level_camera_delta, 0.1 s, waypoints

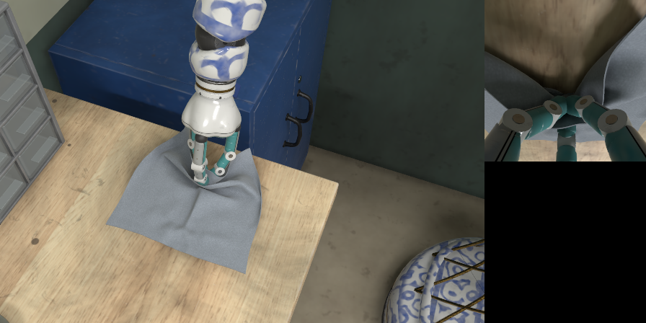R -59 729 525, -12 94 -33, 64 -18 -74, 0, tips 0 -5 148, 5 4 149, -9 7 148. Camera 760, 0 80 60, 100 0 0

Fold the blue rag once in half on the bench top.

R480500445480501507537t500527482i468481471m531480474
